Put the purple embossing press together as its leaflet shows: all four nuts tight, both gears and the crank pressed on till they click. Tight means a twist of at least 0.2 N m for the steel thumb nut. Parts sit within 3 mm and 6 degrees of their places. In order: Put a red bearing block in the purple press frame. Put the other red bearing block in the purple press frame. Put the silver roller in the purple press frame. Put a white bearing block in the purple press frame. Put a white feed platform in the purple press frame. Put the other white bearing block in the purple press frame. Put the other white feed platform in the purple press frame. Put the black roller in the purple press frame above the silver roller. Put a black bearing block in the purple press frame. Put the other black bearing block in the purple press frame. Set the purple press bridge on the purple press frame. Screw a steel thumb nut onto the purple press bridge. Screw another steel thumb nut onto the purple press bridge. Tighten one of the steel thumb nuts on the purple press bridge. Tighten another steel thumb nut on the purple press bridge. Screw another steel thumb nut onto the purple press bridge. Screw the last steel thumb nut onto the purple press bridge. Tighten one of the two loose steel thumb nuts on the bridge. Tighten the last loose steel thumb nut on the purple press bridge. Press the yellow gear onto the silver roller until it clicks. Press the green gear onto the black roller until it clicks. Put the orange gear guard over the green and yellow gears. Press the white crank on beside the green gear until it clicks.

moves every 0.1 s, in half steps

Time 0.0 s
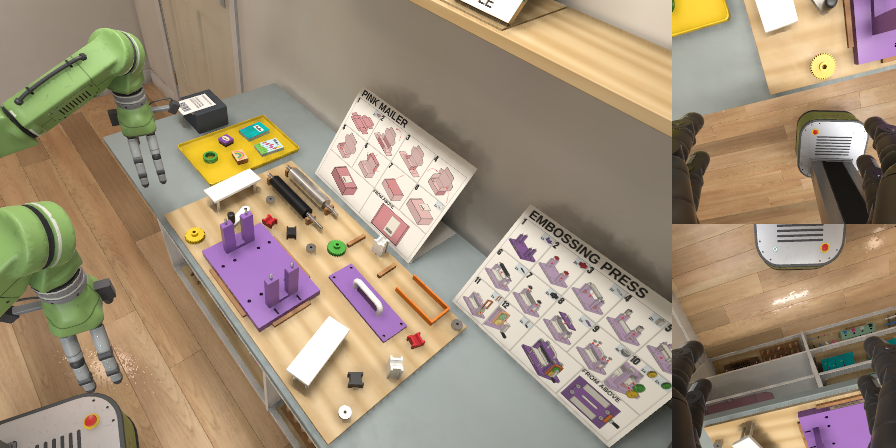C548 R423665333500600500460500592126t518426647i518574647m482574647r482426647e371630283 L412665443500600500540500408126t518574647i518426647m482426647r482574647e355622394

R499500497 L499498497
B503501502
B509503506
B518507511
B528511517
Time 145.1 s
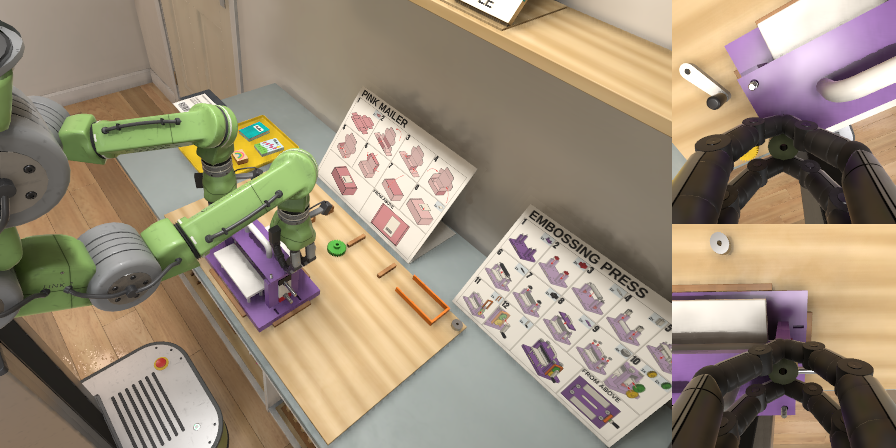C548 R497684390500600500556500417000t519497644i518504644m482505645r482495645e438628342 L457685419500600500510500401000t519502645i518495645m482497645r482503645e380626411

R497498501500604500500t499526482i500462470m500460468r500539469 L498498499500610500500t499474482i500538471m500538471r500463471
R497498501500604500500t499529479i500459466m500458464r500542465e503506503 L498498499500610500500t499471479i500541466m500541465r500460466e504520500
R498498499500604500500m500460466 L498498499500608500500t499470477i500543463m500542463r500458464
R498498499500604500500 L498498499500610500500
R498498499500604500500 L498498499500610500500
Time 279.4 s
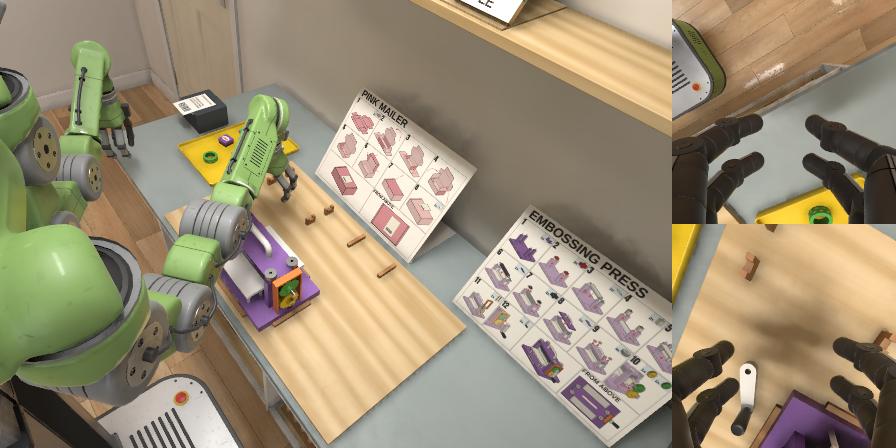C548 R478697460498599516593508464080t518452646i518548647m482549647r482452647e464644374 L376694486500600499485501599034t519525647i518475647m482475647r482525646e384655413

hold
hold
hold
hold
hold
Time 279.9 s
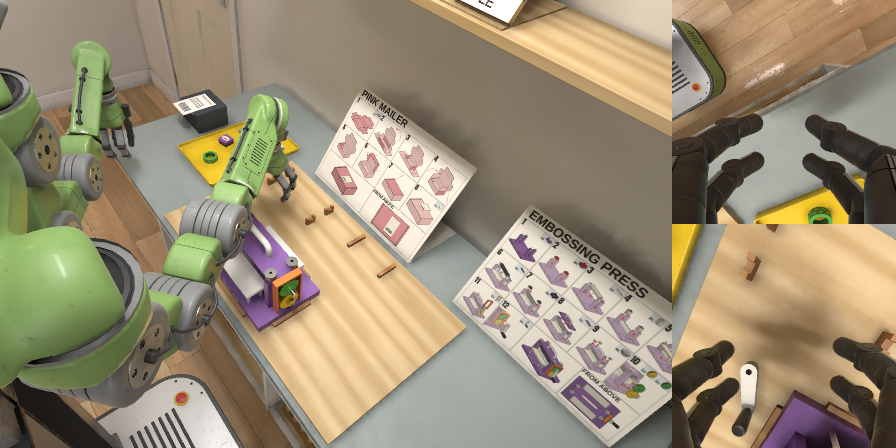C548 R478697460498599516593508464080t518452646i518548647m482549647r482452647e464643374 L375694486500600499485501599034t519525647i518475647m482475647r482525646e384656413

hold
R498500493t500502500i500499500m500499500
R476512489496502499500t500508500i500494500m500494500r500506500
R453528483493504495500t500513500i500488500m500488500r500511500
R435544478491506495500i500488500m500488500r500512500
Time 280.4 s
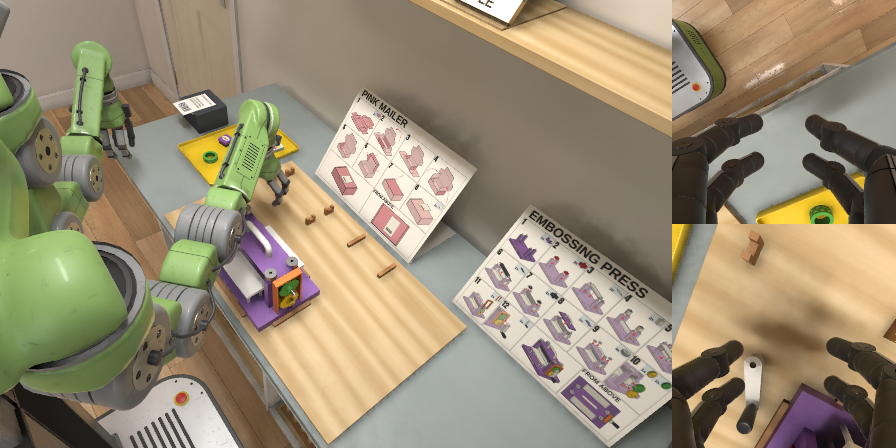C548 R474700458499599514593506463067t518459646i518543647m482543647r482457647e461645373 L376694486500600499485501599034t519525647i518475647m482475647r482525646e384656413

R428554476487508495500t500511500i500488500m500488500r500512500
R436546477483510500500t500511500i500488500m500488500r500512500
R455530483482510504500t500510500i500489500m500489500r500512500
R476514489488506504500t500509498i500486497m500486497r500514497
Rt500501500i500499500m500499500r500502500
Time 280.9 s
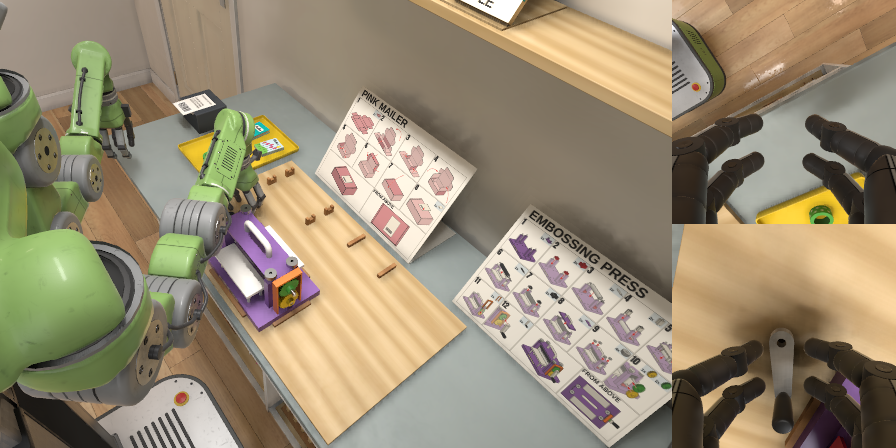C548 R460710453500600500590500455032t518476646i518524646m482525646r482475646e455645376 L376694486500600499485501599034t519525647i518475647m482475647r482525646e384656413

Rt500504500i500494499m500494499r500506499
R501498496500500500500t500499501i500502501m500502501r500498501
Rm500501501
R499498497
hold
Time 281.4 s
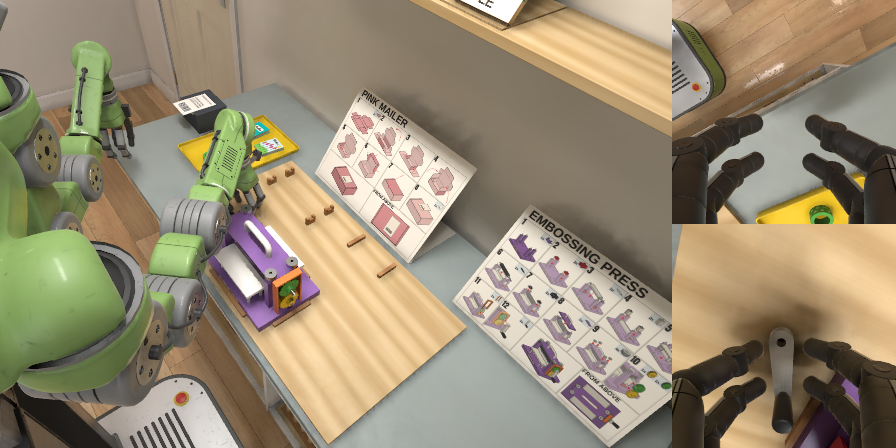C548 R460710453500600500589500455031t518476646i518524646m482524647r482476646e455644376 L376694486500600499485501599034t519525647i518475647m482475647r482525646e384656413

hold
hold
R500496496
hold
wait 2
R499508497
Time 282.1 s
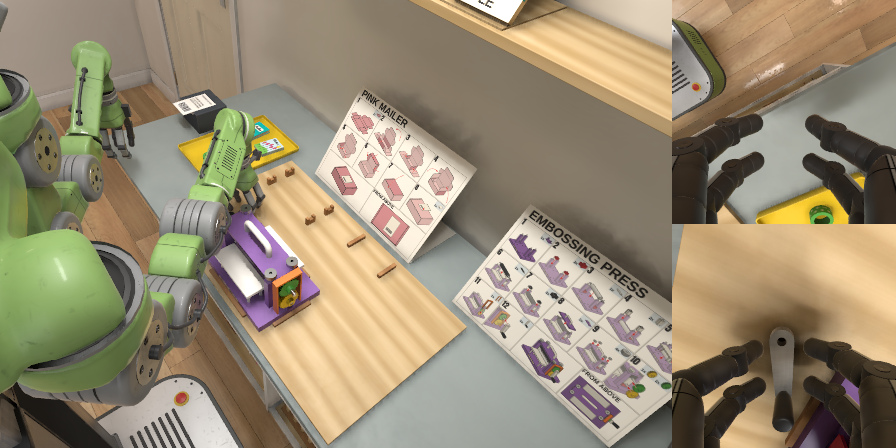C548 R460710453500600500589500455032t518476646i518524646m482524647r482476646e455644376 L376694486500600499485501599034t519525647i518475647m482475647r482525646e384656413

R499518497
R499522497
R499520497
R499514497
hold
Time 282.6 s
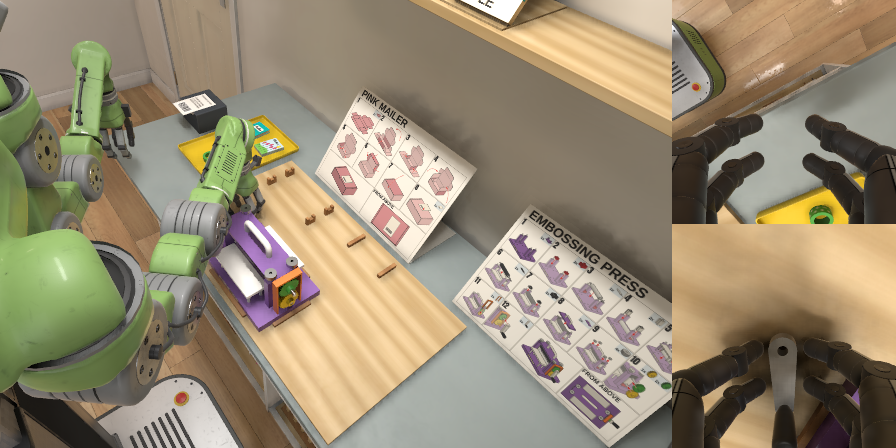C548 R460715453500600500589500455032t518476646i518524646m482524647r482476646e455646376 L376694486500600499485501599034t519525647i518475647m482475647r482525646e384656413

hold
hold
R500500496t500505500i500496500m500495500r500504500
R500502496
Rt500505500i500496500m500495500r500505500
Rt500505500i500496500m500495500r500504500
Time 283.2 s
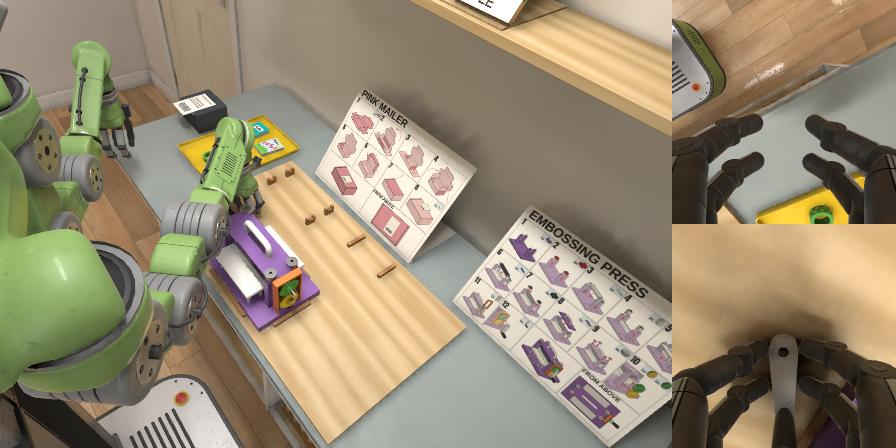C548 R460716453500600500590500455023t518481646i518520646m482520647r482480646e455646376 L376694486500600499485501599034t519525647i518475647m482475647r482525646e384656413

Ri500496500m500495500r500504500
Rt501500500i500499500m500499500r500501500
Rt500511495i500484494m500484493r500515494
R499496497t500521490i500470486m500471485r500528486
R499482497t500525487i500466481m500467481r500533482
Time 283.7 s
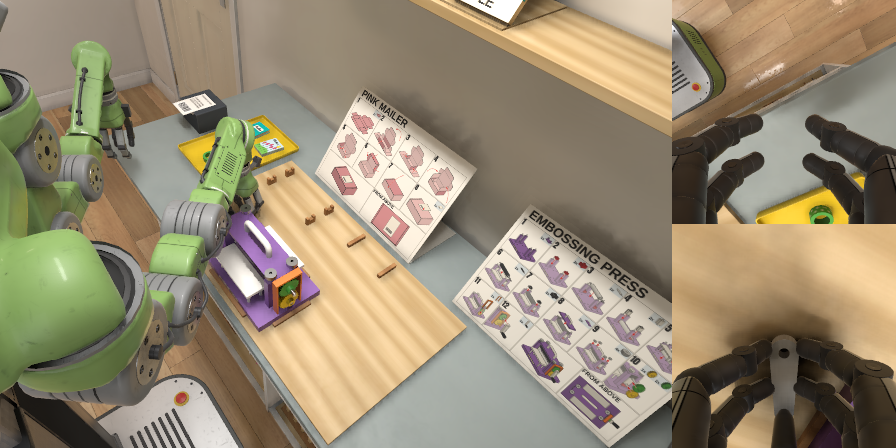C548 R460715453500600500589500455017t518484646i518517646m482515646r482484645e455646376 L376694486500600499485501599034t519525647i518475647m482475647r482525646e384656413

R500468496t500523489i500468483m500469483r500531484
R500476496t500522489m500470484r500530484
Ri500469484
R501496498
hold
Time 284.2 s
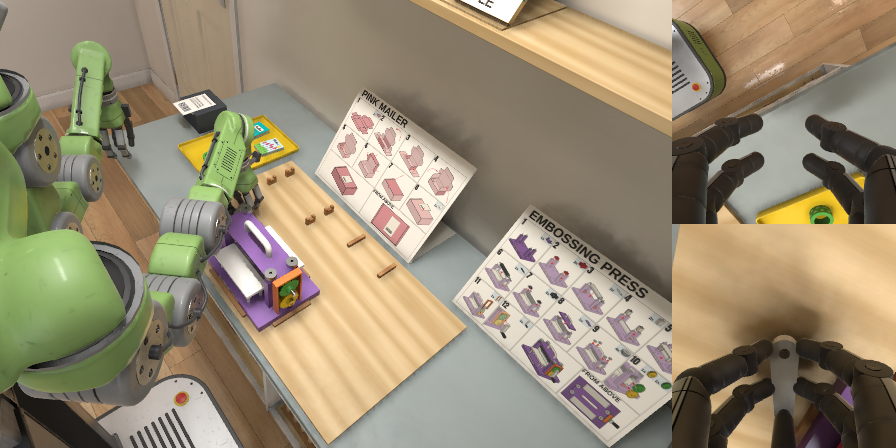C548 R460711453500600500590500455016t519485646i518517646m482515645r482484645e455645376 L376694486500600499485501599034t519525647i518475647m482475647r482525646e384656413

Ri500468483m500469483r500531484
R500490496t500523488i500467482r500531483e500500500 L499490497e499494504
R500478496m500468482r500532482e500486500 L499478497e499480504
R500464496e499468502 L499464497e499466502
R500452496e499456502 L500452496e499456502
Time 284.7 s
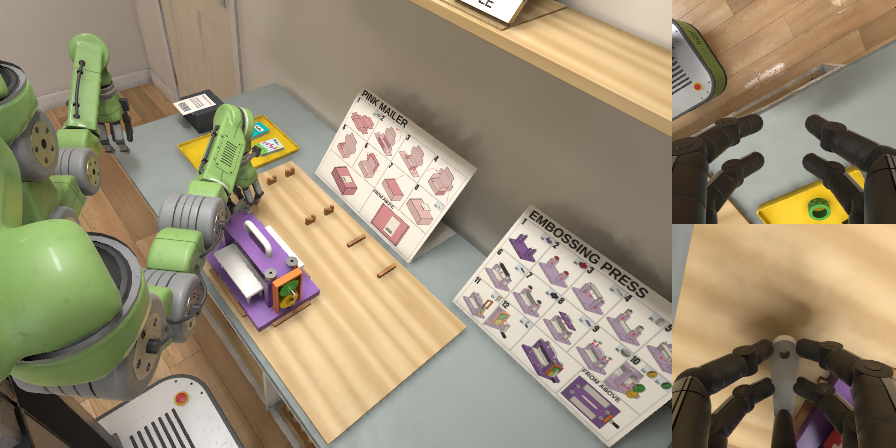C548 R460706453500600500589500455016t519485645i518517646m482515645r482484645e455642376 L376689486500600499485501599034t519525647i518475647m482475647r482525646e384651413

R500446496t499523488i500466481e499452502 L500446496e500452504
R499448497e499450504 L501448498e500452504
R499450497e499450504 L501450498e500454504
R499456497e499452502 L499454497e499456502
R500454496e499454502 L499454497e499456502
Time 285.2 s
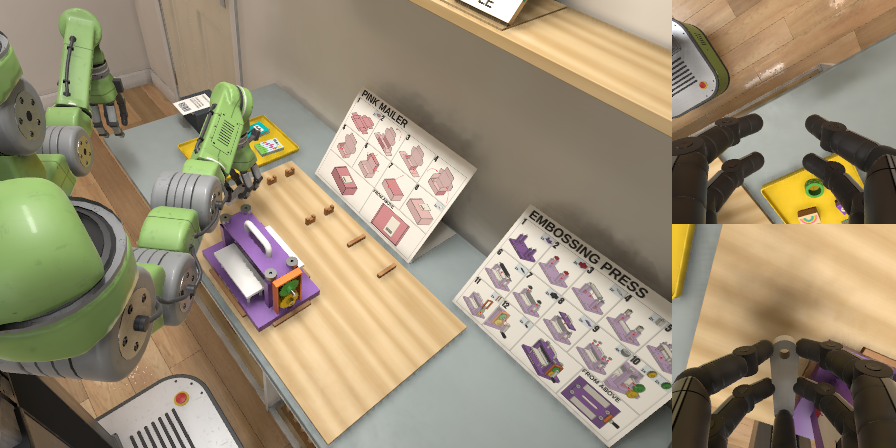C548 R460693453500600500589500455016t518485645i518517646m482515645r482485645e455629376 L376675486500600499485501599034t519525647i518475647m482475647r482525646e384639413

R500452496t500524488i500465480m500467481r500533482e499452502 L500454496e499456502
R500452496e499452502 L500452496e499456502
R500454496e499454502 L500454496e499456504
R501454498e499454504 L501454498e500458504
R501458498e500456504 L501458498e500460504
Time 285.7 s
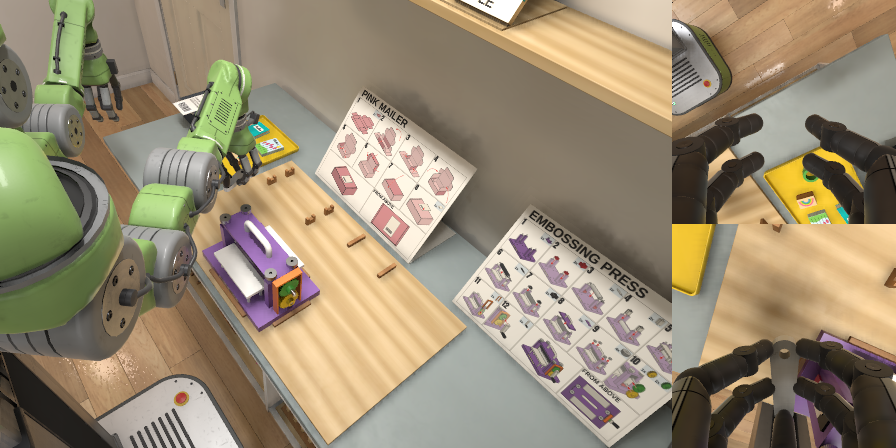C548 R460682453500600500590500455016t519485645i518517646m482515645r482485645e455617376 L376664486500600499485501599034t519525647i518475647m482475647r482525646e384627413

R500468496e499462502 L500468496e499468502
R500482496t500523488i501466481m501468482r501532483e499472502 L500482496e499480502
hold
hold
hold
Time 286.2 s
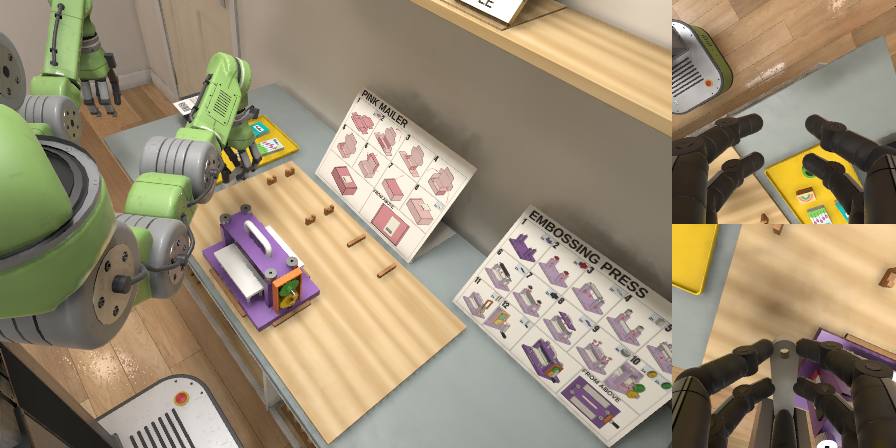C548 R460678453500600500590500455016t519485645i518517646m482515645r482485645e455612376 L376661486500600499485501599034t519525647i518475647m482475647r482525646e384622413

hold
R520490486511492506500
R545484472519484511500
R569480453524480515500
R586476440528478517500i501465480m501468482r501532482
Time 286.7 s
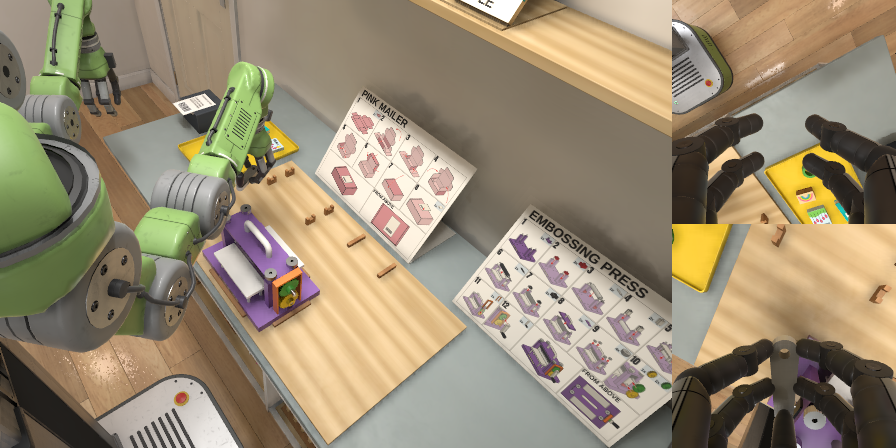C548 R468675449493599511593511464016t519485645i518517646m482515645r482485645e460620366 L376661486500600499485501599034t519525647i518475647m482475647r482525646e384622413

R591476431531476515500
R588476428531476514500
R581478425529476513500
R578480420529476513500 L498498499
R574482414534478512500
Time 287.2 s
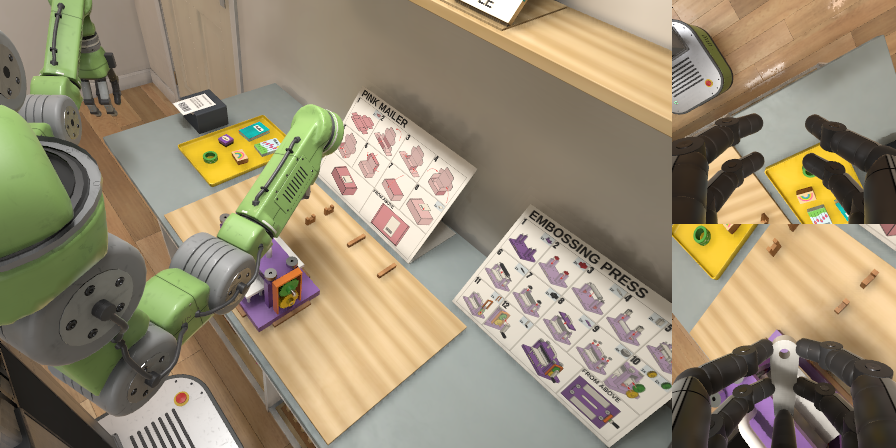C548 R492669429474589538595531494016t519485645i518517646m482515645r482485645e470631343 L376660486500600499485501599034t519525647i518475647m482475647r482525646e384622413

R569484410536478511500
R565490405539476510500
R560496401539476510500
R551506395543478510500
R543514394546478508500
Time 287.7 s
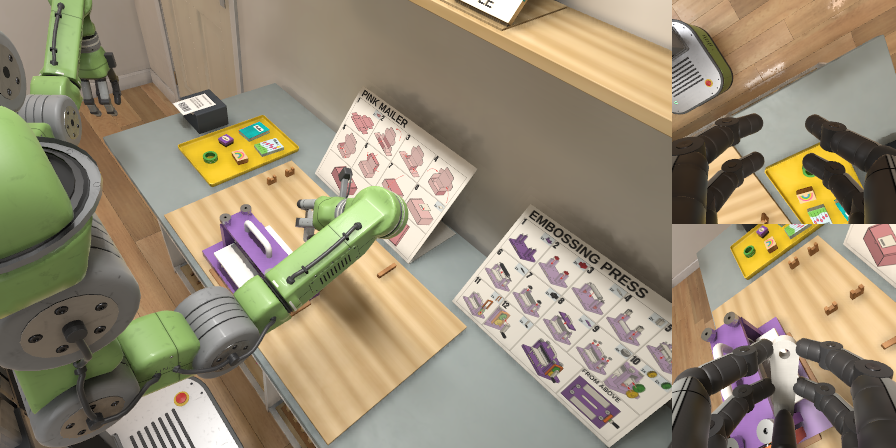C548 R508667404457567560590535525016t519485645i518517646m482515645r482485645e474638323 L376660486500600499485501599034t519525647i518475647m482475647r482525646e384622413

R533528393546478508500
R523538396549480507500t499524488i501465480m501468482r501532483
R514552399551482506500i501465480m501468482r501532483
R505564404551484506500i501465480m501468482r501532483
R495574415549486505500i501465480m501468482r501532483
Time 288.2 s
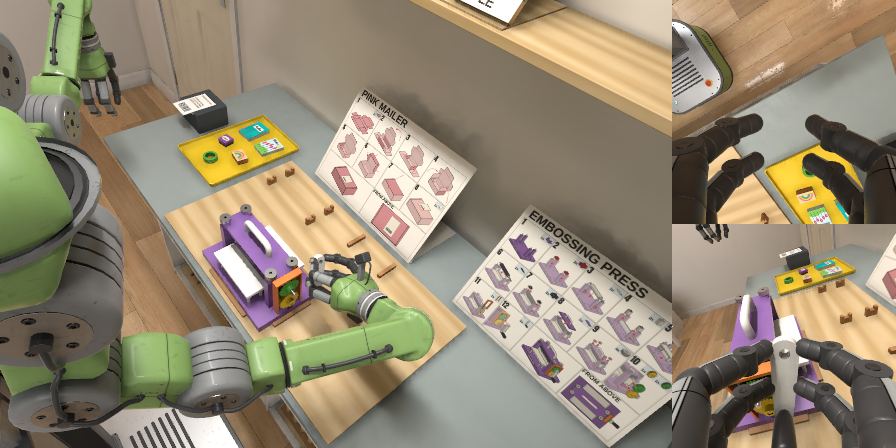C548 R512679379443533575582522553016t518485645i518517646m482515645r482485645e474644312 L376660486500600499485501599034t519525647i518475647m482475647r482525646e384622413

R485584424547490505500t500523488i501465480m501468482r501532483
R476590442546492502500i501465480m501468482r501532483
R469588463544494501500i501465480m501468482r501531483
R467562490533496502500i501465480m501468482r501532483
R470532512521498501500i501465480m501468482r501532483
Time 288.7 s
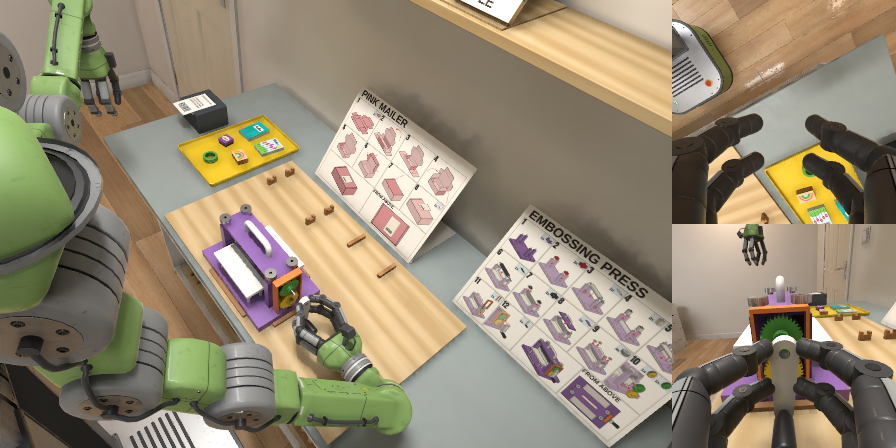C548 R506698370438502578578502562016t518485645i518517646m482515645r482485645e483651309 L376660485500600499485501599034t519525647i518475647m482475647r482525646e384622413

R480512514509500499500i501465480m501468482r501532483
Ri501465480m501468482r501532483
Ri501465480m501468482r501532483
Ri501465480m501468482r501532483
Ri501465479m501468482r501532483
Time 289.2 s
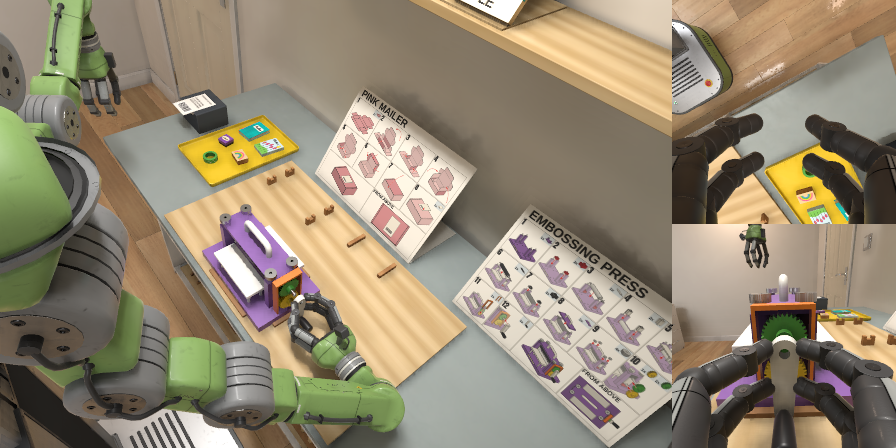C548 R504699371438500578578500562016t518485645i518517646m482515645r482485645e483652310 L376660486500600499485501599034t519525647i518475647m482475647r482525646e384622413

Ri501465479m501468482r501532483
Ri501465480m502468482r502532483e496512499
R500500500t499524488i501465480m502468482r502532483
Ri501465479m502467481r502532482
Ri502465479m502467481r502532482
Ri502465480m502467482r502532483
Ri502465479m502468482r502532482
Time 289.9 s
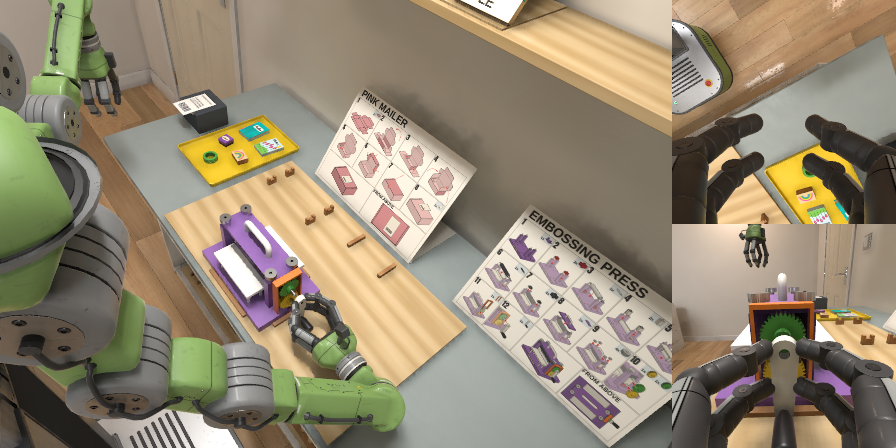C548 R504699371438500578578500562016t518485645i518517645m482515645r482485645e483652310 L376660486500600499485501599034t519525647i518475647m482475647r482525646e384622413

R497498501503500499500i502465479m502468482r502532482
R491500507503500497500i502465480m502468482r502532483
R485500512504500495500i502465480m502468482r502532483
R484500513i501465479m502468482r502532482
R490498511i501465479m502468482r502532482
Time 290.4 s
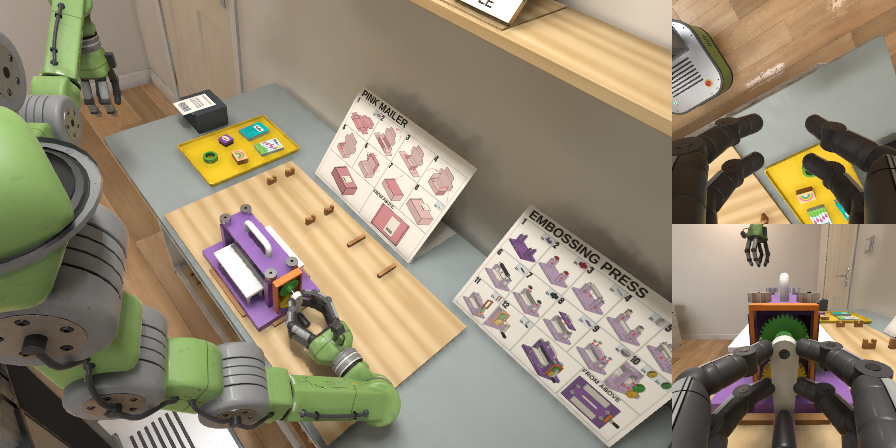C548 R502699374438500578578497562016t518485645i518517645m482515645r482485645e480653311 L376660486500600499485501599034t519525647i518475647m482475647r482525646e384622413

Ri501465480m502468483r502532483
Ri501465479m502468482r502532482
Ri501465479m502468482r502532482
Ri501465480m502468483r502532483
R497498501i501465479m502468482r502532482
R494498504i501465479m502468482r502532482
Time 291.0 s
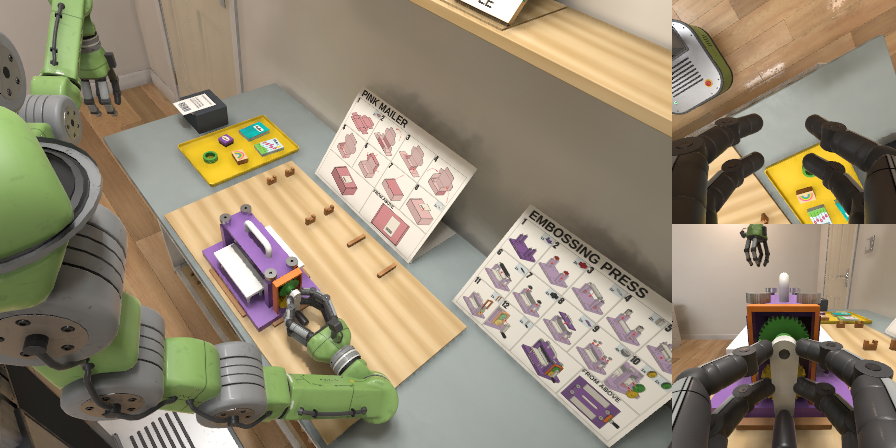C548 R501699375438500579578497562016t518485645i518517645m482515645r482485645e479654311 L376660486500600499485501599034t519525647i518475647m482475647r482525646e384622413

R491498507i501465480m502468483r502532483
R490498511i501465479m502468482r502532482
R489498513i501465479m502468482r502532483
R486498514i501465479m502468482r502532483
R484498515t500525487i501464479m501467482r501533482
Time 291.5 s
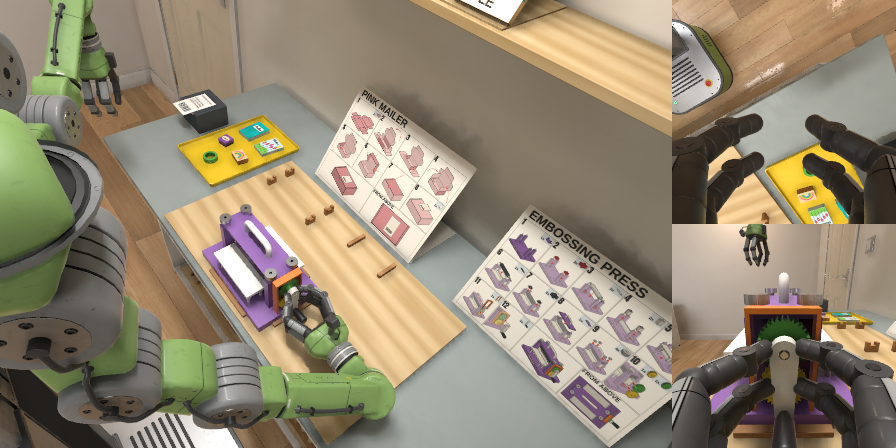C548 R500699376438500579579497562016t518485645i518517645m482515645r482485645e478654311 L377660485500600500485500599034t519525647i518475647m482475647r482525646e384622413

R483498517i500465480m500465479r500534480
R482498519
Rr500535480
R488498510t500526486i500463479m500464478r500536479
R496498499t500527485i500462478m500463477r500537478
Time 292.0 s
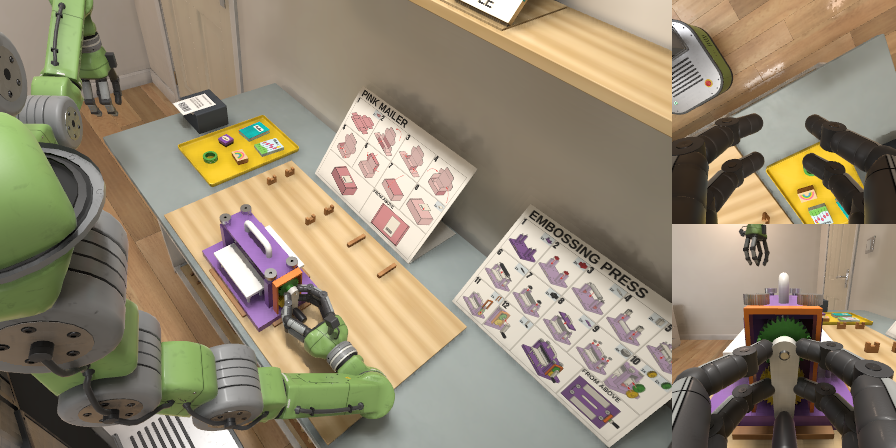C548 R500699377438500579579497562015t518485645i518517645m482514645r482485644e477654311 L377660485500600500485500599034t519525647i518475647m482475647r482525646e384622413

R503498492
R507498488498500499500
R507498486
R507498488
Rt500526486i500463478m500463477r500536478
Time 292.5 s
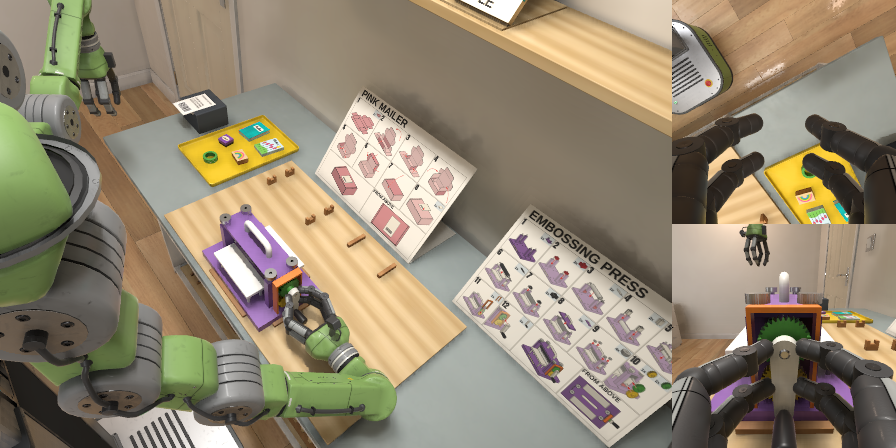C548 R500699375438501578578498562016t518485645i518517645m482515645r482485645e479654311 L375661486500600499485501599034t519525647i518475647m482475647r482525646e384622413

hold
Rt500525486m500464478r500535479
R502498494t500513494i500480491m500480491r500519491
R498498499t499500500i500499500m500499500r500501500
R497498501t500499500i500501500m500501500r500499500
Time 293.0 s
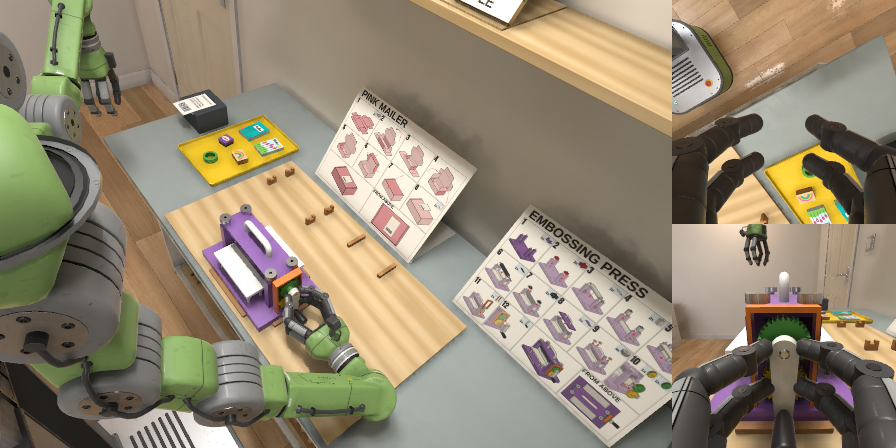C548 R500699376438501579578497562018t518484645i518518646m482515646r482484645e479654311 L376660486500600499485501599034t519525647i518475647m482475647r482525646e384622413

Rt500499500i500501500m500501500r500499500
Rt500499500i500501500m500501500r500499500
Rt500498500i500502500m500502500r500498500
Rt500492500i500507500m500509500r500493500
Rr500492500
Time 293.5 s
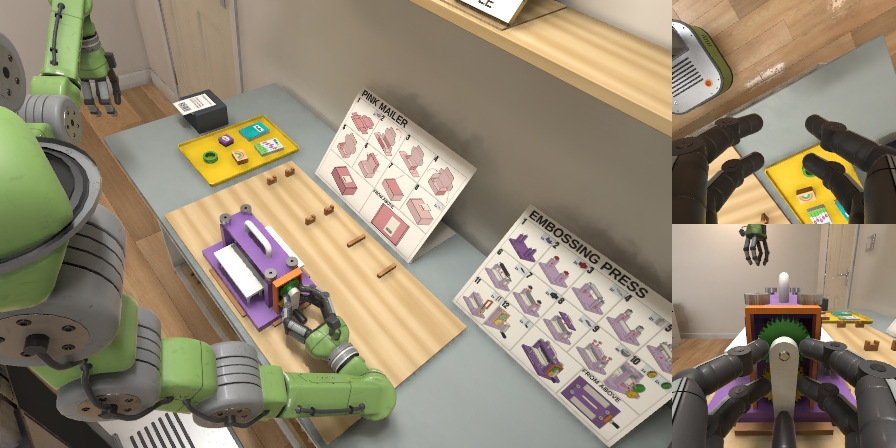C548 R500699376438501579579497562023t518481646i518520646m482518646r482481646e478654311 L376660486500600499485501599034t519525647i518475647m482475647r482525646e384622413

R499500497t500495501r500494501
R497500497i500502501
hold
Rt500499500
hold
hold
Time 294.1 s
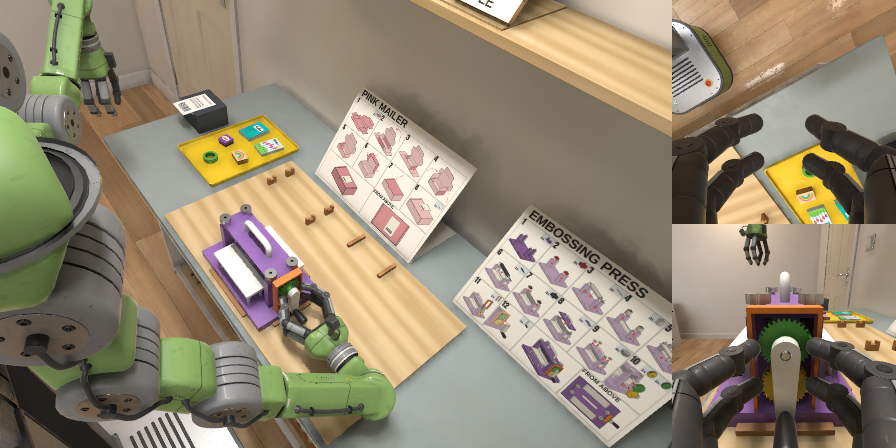C548 R500699376438501579578497562037t518473647i518527647m482526646r482474647e478654311 L376660486500600499485501599034t519525647i518475647m482475647r482525646e384622413

R514500480
R530500460
R542498445
R545498440
R542498445m500500501
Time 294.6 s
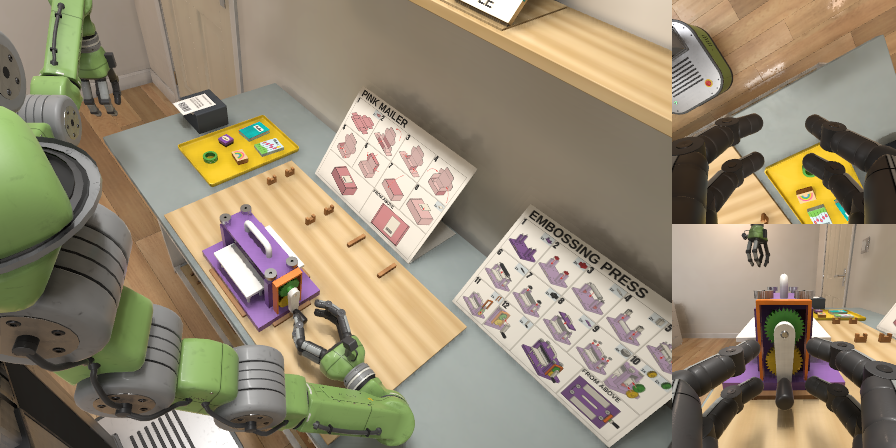C548 R508699366438500579579497562037t518473647i518527647m482526646r482474647e487650309 L376660486500600499485501599034t519525647i518475647m482475647r482525646e384622413

R530498458
R515498476
hold
hold
R498498499
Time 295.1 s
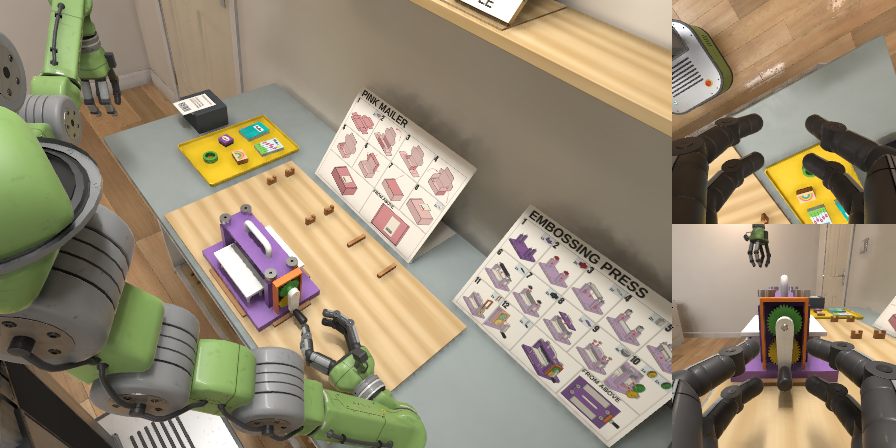C548 R512699360438501579579497562037t518473647i518527647m482526647r482474647e494647307 L376660486500600499485501599034t519525647i518475647m482475647r482525646e384622413

R501496496498500499500t500498500i500503500m500503500r500497500
R516486487488504491500t500492500i500508500m500508500r500492500e481490493 Le500502500
R530472477476510483500t500489500i500511500m500511500r500489500
R536464471469512480500
R536462471469512480500
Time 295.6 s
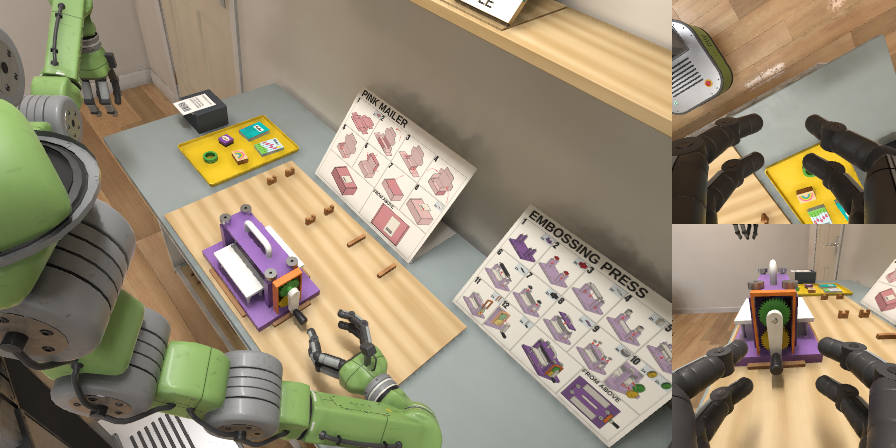C548 R519694355445522580582499557058t518463647i518537647m482536647r482463647e486646304 L376660485500600500485500599034t519525647i518475647m482475647r482525646e384622413

R538462471470512478500
R535466474473512481500
R523478485483508487500
R508492495
hold
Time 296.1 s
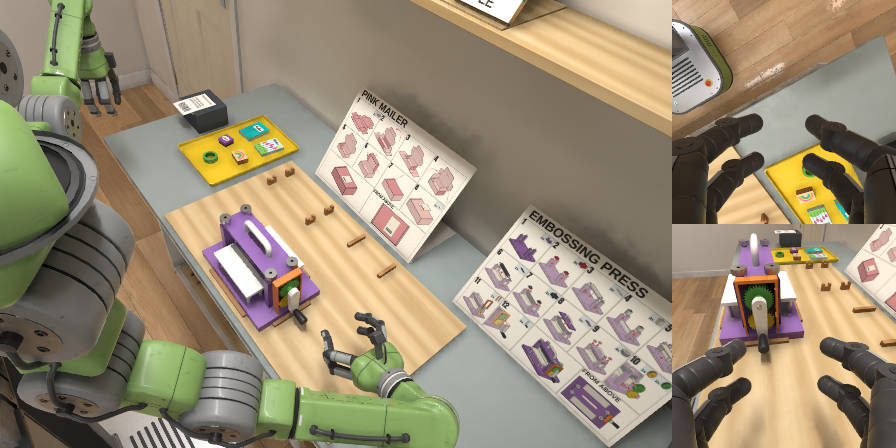C548 R526689351455541579586497551059t518462647i518538647m482537647r482463646e479644303 L376660486500600499485501599034t519525647i518475647m482475647r482525646e384622413

hold
hold
hold
hold
hold
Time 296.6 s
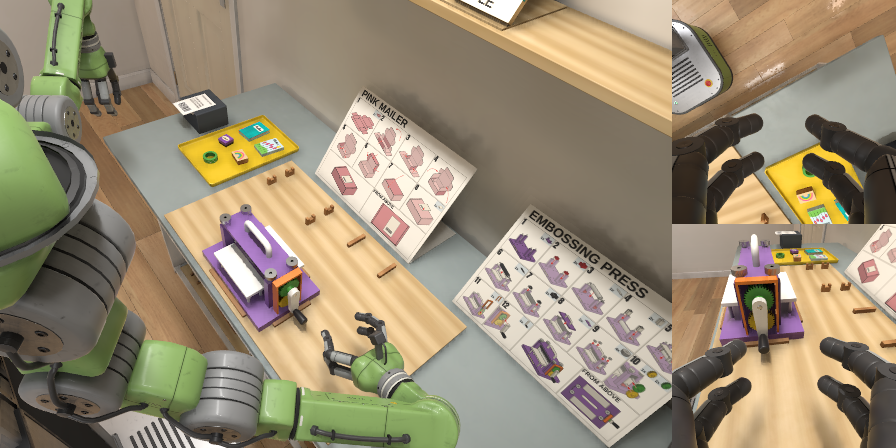C548 R525689351454541579586497551059t518462647i518538647m482537647r482463646e480644303 L376660486500600499485501599034t519525647i518475647m482475647r482525646e384622413

hold
hold
hold
